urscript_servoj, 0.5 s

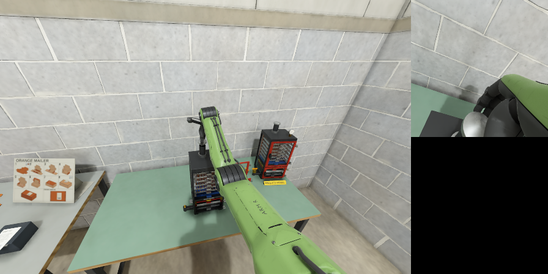R joints 68 14 55 -87 19, 745 -314 1232, 6 10 -99, 88 -48 0, 42, tips 15 18 124, 23 74 125, 6 75 125, -10 37 59. Torso joints 843. Base. Head -26 29. Camera 132 -40 1625, 79 -38 -48, -43 -90 0
servoj([1.1872, 0.2440, 0.9678, -1.5145, 0.3376])
rq_move(144)
set_thumb([0.015, 0.018, 0.124])
set_index([0.023, 0.074, 0.125])
set_middle([0.006, 0.075, 0.125])
set_ring([-0.010, 0.037, 0.059])
set_torso([0.843])
set_base([0.000, 0.000, 0.0000])
set_head([-0.4494, 0.5040])

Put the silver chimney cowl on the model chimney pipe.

servoj([1.1723, 0.2439, 0.9782, -1.5092, 0.3479])
rq_move(182)
set_thumb([0.017, 0.049, 0.116])
set_index([0.022, 0.059, 0.122])
set_middle([0.006, 0.059, 0.120])
set_base([0.000, 0.000, 0.0002])
set_head([-0.4495, 0.5069])
